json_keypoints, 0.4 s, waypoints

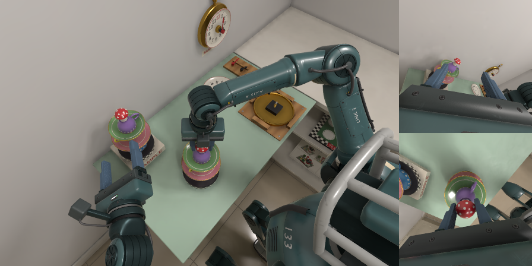R 430 -5 1006, 0 0 -100, -72 -70 0, 41. L 501 195 1143, 86 -49 -16, -35 -79 50, 78. Base. Camera 229 232 1608, 34 -38 -86, -73 -68 1
{"right": {"points": [430.2, -5.5, 1125.7, 451.5, 15.7, 1005.6, 408.2, -26.6, 1005.7]}, "left": {"points": [397.6, 253.5, 1162.5, 483.5, 156.6, 1167.4, 517.9, 233.9, 1118.7]}, "base": [0.0, 0.0, 0.000]}

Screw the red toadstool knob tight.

{"right": {"points": [429.4, -5.7, 1125.6, 454.2, 7.7, 1005.5, 404.3, -18.8, 1005.6]}, "left": {"points": [397.5, 254.0, 1162.2, 483.3, 157.1, 1167.0, 517.8, 234.4, 1118.3]}, "base": [0.1, -0.1, 0.000]}
